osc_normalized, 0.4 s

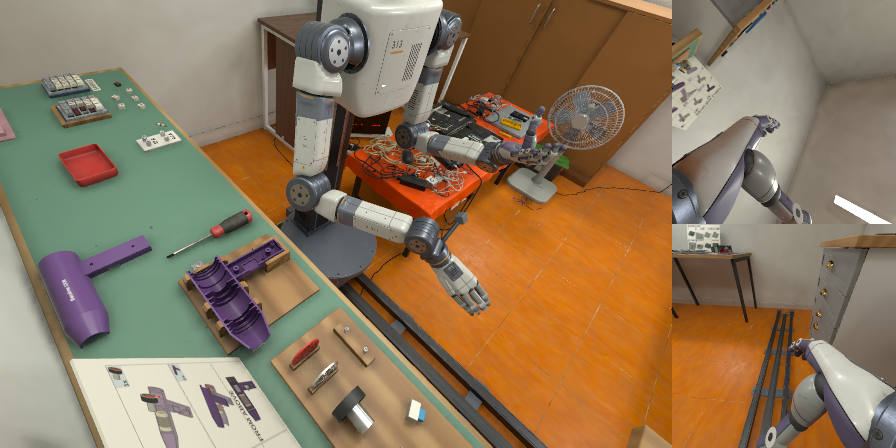R 593 -90 700, 15 57 -81, 98 -18 5, 96, tips 15 -25 116, 21 118 117, 4 119 118, -13 119 114, -28 116 93. L 505 117 1074, 9 -7 99, -70 71 12, 96, tips 15 24 116, 21 -118 117, 4 -118 118, -13 -119 114, -29 -115 94. Base. Camera 649 -745 1399, -44 53 -73, 65 74 14

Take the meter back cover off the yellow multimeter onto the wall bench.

[-0.443, -0.338, -0.544, -0.091, 0.099, -0.216, -1.00, 0.000, 0.000, 0.000, 0.000, 0.000, 0.000, 0.000, 0.000, 0.000, 0.000, 0.000, 0.000, 0.000, 0.000, 0.000, 0.000, 0.000, 0.000, 0.000, 0.000, 0.000, -1.00, 0.000, 0.000, 0.000, 0.000, 0.000, 0.000, 0.000, 0.000, 0.000, 0.000, 0.000, 0.000, 0.000, 0.000, 0.000, 0.000, 0.000, 0.000]
